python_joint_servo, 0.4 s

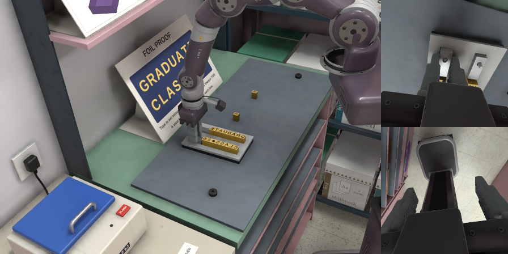R joints -27 -1 23 142 0 17 27, 236 -98 1153, 0 0 -100, 0 -100 0, 94. L joints 73 58 32 71 0 18 -10, 179 587 912, 0 1 -100, 89 -45 0, 18. Torso joints 909. Base. Camera -892 524 1783, 79 6 -61, 2 -100 -7
right.servo_j([-0.471, -0.024, 0.405, 2.471, 0.000, 0.291, 0.471])
right.gripper.move(0.094)
left.servo_j([1.277, 1.008, 0.567, 1.238, -0.008, 0.320, -0.169])
left.gripper.move(0.018)
torso.move(0.909)
base.move(0.000, 0.000, 0.000)

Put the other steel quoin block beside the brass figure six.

right.servo_j([-0.469, -0.025, 0.405, 2.472, 0.001, 0.291, 0.468])
left.servo_j([1.280, 1.025, 0.567, 1.227, 0.004, 0.315, -0.185])
left.gripper.move(0.000)
